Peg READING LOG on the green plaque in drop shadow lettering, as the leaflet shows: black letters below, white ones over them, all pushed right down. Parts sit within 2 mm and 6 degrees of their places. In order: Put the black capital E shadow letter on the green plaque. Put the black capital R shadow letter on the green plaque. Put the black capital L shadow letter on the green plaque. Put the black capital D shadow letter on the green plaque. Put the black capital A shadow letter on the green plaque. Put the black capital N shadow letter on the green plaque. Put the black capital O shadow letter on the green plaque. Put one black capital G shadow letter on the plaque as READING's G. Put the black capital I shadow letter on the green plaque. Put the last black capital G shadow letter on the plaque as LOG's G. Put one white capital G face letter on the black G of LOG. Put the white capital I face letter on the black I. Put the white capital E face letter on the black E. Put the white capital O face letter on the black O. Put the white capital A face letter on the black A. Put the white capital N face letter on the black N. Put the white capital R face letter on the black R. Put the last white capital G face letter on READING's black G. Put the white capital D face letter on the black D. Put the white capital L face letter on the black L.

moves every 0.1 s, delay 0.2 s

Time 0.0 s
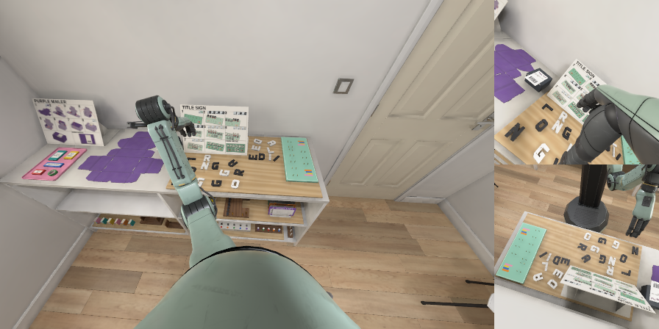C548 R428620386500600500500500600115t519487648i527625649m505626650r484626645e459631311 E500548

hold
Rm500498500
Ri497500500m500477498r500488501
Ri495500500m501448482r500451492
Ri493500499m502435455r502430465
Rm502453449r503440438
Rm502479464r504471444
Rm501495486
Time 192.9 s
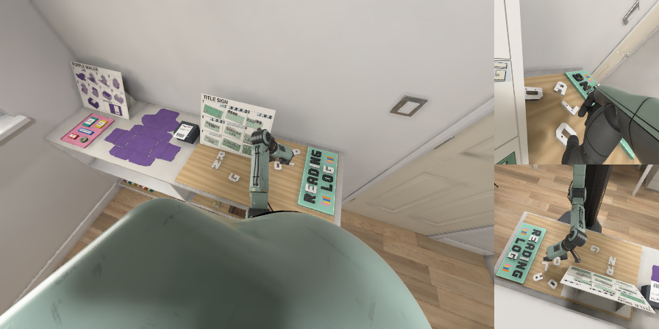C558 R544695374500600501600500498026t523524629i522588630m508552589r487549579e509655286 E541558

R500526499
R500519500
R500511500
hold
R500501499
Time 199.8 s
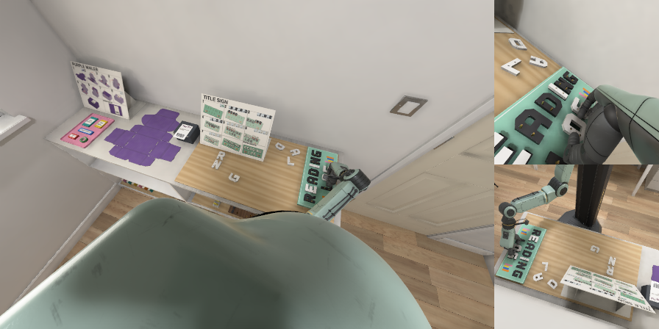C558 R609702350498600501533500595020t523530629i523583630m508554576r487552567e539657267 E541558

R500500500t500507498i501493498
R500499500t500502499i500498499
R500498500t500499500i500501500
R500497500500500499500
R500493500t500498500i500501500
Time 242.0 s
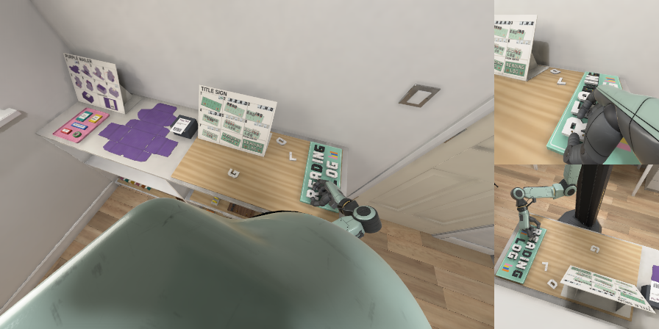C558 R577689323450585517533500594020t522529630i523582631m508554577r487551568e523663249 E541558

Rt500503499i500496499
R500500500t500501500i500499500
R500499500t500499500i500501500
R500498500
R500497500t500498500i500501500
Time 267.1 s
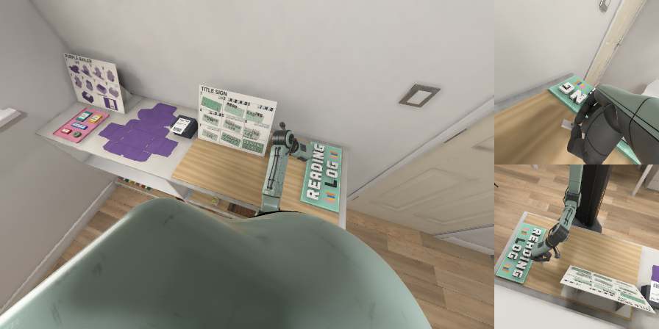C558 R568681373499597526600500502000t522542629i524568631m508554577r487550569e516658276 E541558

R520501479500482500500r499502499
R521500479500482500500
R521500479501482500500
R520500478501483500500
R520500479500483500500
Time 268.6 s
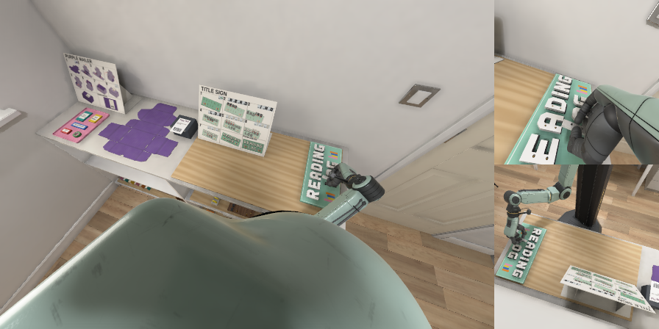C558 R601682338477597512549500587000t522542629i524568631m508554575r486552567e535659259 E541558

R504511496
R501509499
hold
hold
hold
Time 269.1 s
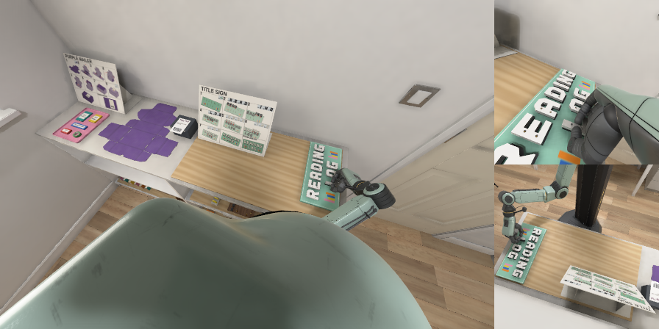C558 R604687335476597510541500591000t522542629i524568631m508554575r486552567e538659259 E541558

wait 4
R500501501
R500502502
R501502502
R501503501
R501503501
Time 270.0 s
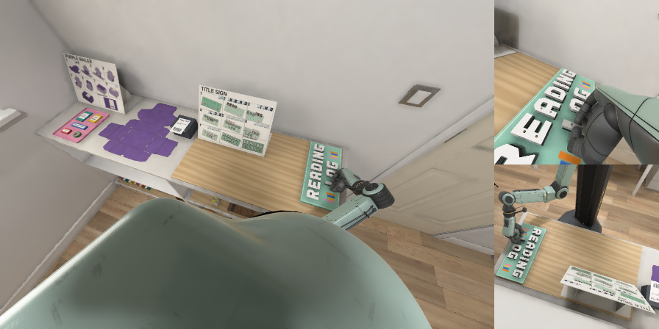C558 R604687335476597510541500591000t522542629i524568631m508554575r486552567e538658259 E541558

R500503500
hold
hold
hold
R500502500
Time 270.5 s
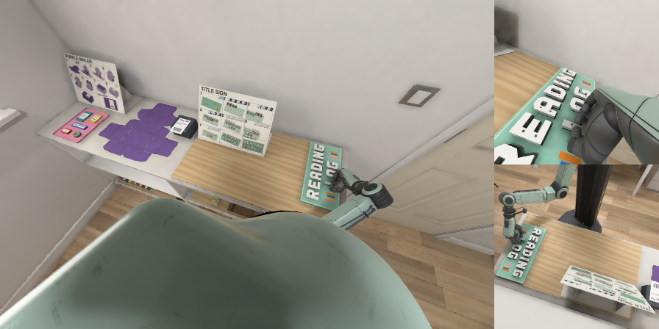C558 R604689335476597510541500591000t522542629i524568631m508554575r486552567e538659259 E541558

R500504500501500501500
hold
hold
R500501500
hold
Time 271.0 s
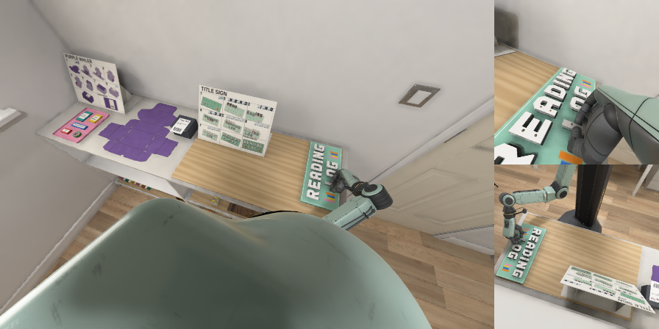C558 R604689336476596511541500591000t522542629i524568631m508554575r486552567e538659259 E541558

Rt501505498i501495497
R500500500t500499500i500499500
R500499500i500501500
R500498500t500499500
R500495500t500499500i500502500
R500491500t500496500i499506500m500499506r500498505
R502484501499501499500t500492501i499509499m500498509r501497508
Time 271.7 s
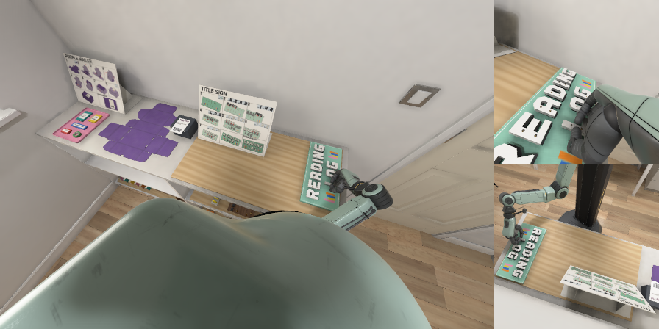C558 R604689335475596511541500591002t522540629i524569631m508554575r486552567e538659259 E541558

R506476502499502498500t500490501i499511499m500499510r501498509
R511469502498505496500t500490501i499511500m500500507r500499507
R517464504496508493500t500490500i499511500m500500505r500499505
R522461505495510492500t498489505i498510502
R524461506495511492500t497488510i497510507m500500502
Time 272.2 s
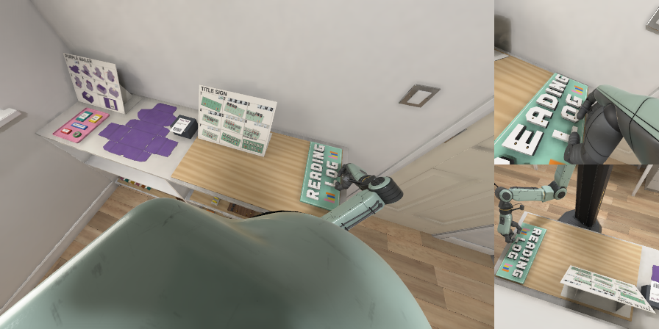C558 R609674336483598509548500588021t522528630i523584631m508552587r486549578e542656263 E541558

R523465506494510492500t497489515i497509512
R520469505494509492500t499491514i499506514
R516474504496507494500t501496508
R511482503497505496500t501500502i500503505
R506490502498503497500t500500499
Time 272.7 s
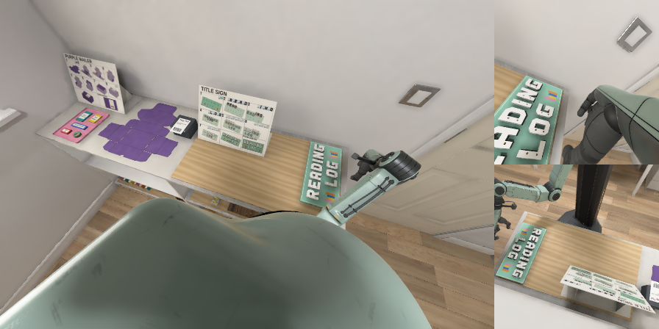C558 R621656339497600502563500577044t519511648i520598647m508552589r487548579e551650272 E541558

hold
R501499500t500498500i500501500
hold
R500500500
hold
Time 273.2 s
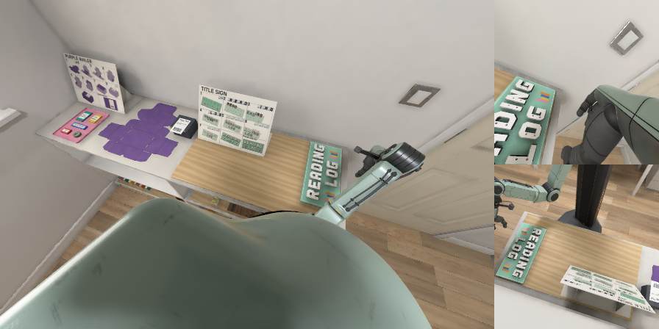C558 R623653339500600500565500576046t520511647i519601648m508552589r487548579e552649274 E541558

hold
hold
hold
hold
hold
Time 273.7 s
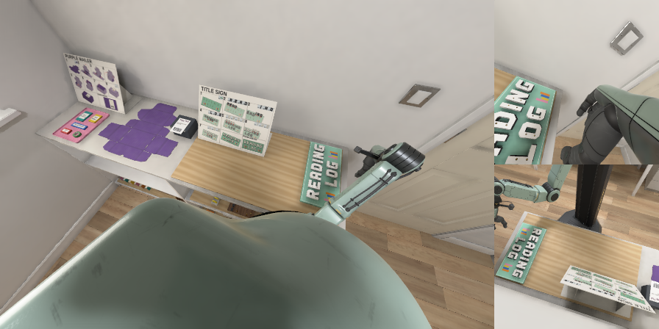C558 R623653339500600500565500576046t520511647i520601648m508552589r487548579e552649274 E541558

hold
hold
hold
hold
hold
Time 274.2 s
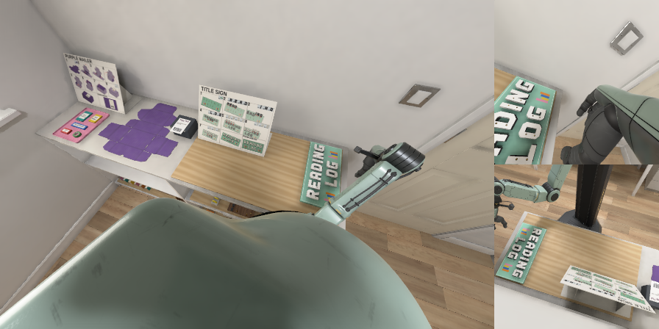C558 R623654339500600500565500576046t520511647i520601648m508552589r487548579e552649274 E541558

done
